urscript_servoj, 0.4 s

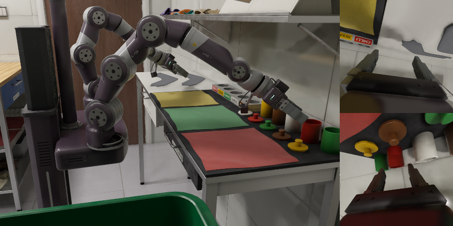R joints 27 22 11 88 3 4 -3, 603 -462 933, 74 -37 -57, 44 90 0, 62. L joints 13 -19 31 116 -11 -3 11, 483 281 934, 80 17 -58, -21 98 0, 94. Torso joints 482. Base. Camera 1 -1149 1208, 27 91 -31, 96 -29 0
servoj([0.4668, 0.3757, 0.1928, 1.5316, 0.0545, 0.0769, -0.0597]) # right
rq_move(88) # right
servoj([0.2217, -0.3286, 0.5388, 2.0266, -0.1951, -0.0520, 0.1908]) # left
rq_move(0) # left
set_torso([0.482])
set_base([0.000, 0.000, 0.0000])

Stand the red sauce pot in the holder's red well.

servoj([0.4655, 0.4963, 0.1847, 1.4247, 0.0381, 0.0607, -0.0448]) # right
